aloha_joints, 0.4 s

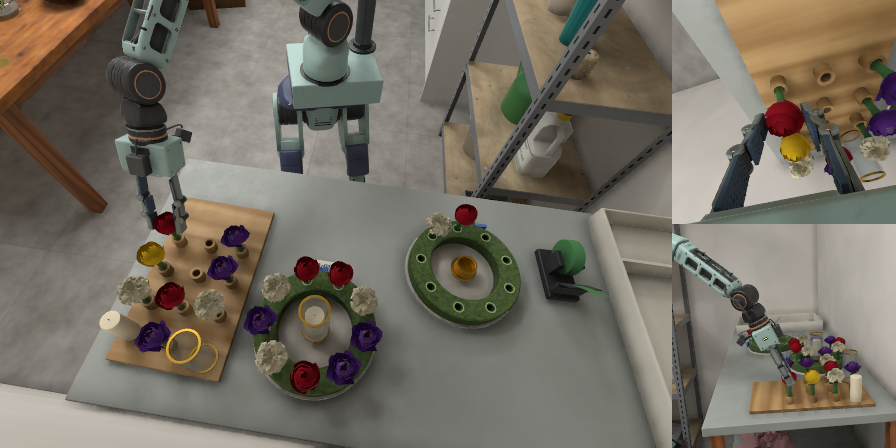R joints 60 34 20 95 0 30 -27, 505 -409 107, 40 -13 -91, 32 95 0, 50. Torso joints 341. Base. Camera 930 -136 716, -52 12 -85, 16 99 4
[1.053, 0.597, 0.349, 1.664, 0.001, 0.519, -0.470, 0.36, 0.341, 0.000, 0.000, 0.000]

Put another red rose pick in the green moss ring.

[1.055, 0.578, 0.351, 1.656, 0.006, 0.546, -0.469, 0.35, 0.341, 0.000, 0.000, 0.000]
